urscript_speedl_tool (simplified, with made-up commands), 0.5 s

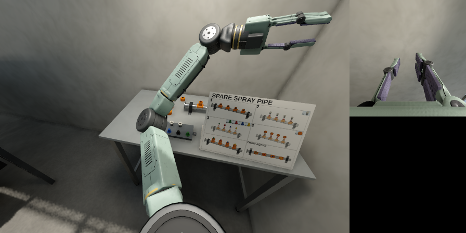R 338 27 358, 88 -13 -46, -22 -97 -13, 38. Base. Camera 535, 0 65 76, 100 0 0

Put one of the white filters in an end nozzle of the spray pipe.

speedl(in_tool([0.062, -0.230, -0.249, 0.93, 0.95, 0.40]), a=5)
rq_move(175)
set_base([0.000, 0.000, 0.000])
